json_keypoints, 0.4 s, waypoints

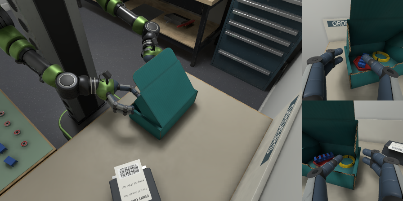R 488 -79 919, 97 21 -13, 23 -96 13, 47, tips 0 -33 145, 12 32 146, -12 31 147. L 487 128 918, 97 -21 -13, -23 -97 -13, 48, tips 0 33 145, 12 -32 147, -12 -32 147. Base. Camera 787 -359 1447, -39 48 -78, 76 65 2
{"right": {"points": [371.6, -104.2, 934.9, 480.0, -46.2, 914.5, 495.4, -111.1, 923.1], "thumb": [0.0, -32.7, 145.4], "index": [11.5, 31.9, 146.2], "middle": [-11.5, 31.5, 146.7]}, "left": {"points": [370.4, 153.5, 934.6, 478.9, 95.6, 914.2, 494.3, 160.9, 922.8], "thumb": [0.0, 33.0, 145.3], "index": [11.5, -31.7, 146.8], "middle": [-11.5, -31.8, 146.7]}, "base": [0.0, 0.0, 0.000]}

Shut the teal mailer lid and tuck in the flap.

{"right": {"points": [350.0, -103.1, 935.1, 457.6, -41.7, 914.0, 474.8, -113.6, 923.8], "thumb": [0.0, -39.7, 145.4], "index": [11.5, 38.4, 146.2], "middle": [-11.5, 38.5, 146.7]}, "left": {"points": [363.0, 152.6, 945.7, 473.7, 102.1, 918.1, 484.8, 168.9, 924.1], "thumb": [0.0, 32.6, 145.4], "index": [11.5, -31.3, 146.5], "middle": [-11.5, -31.9, 146.6]}}
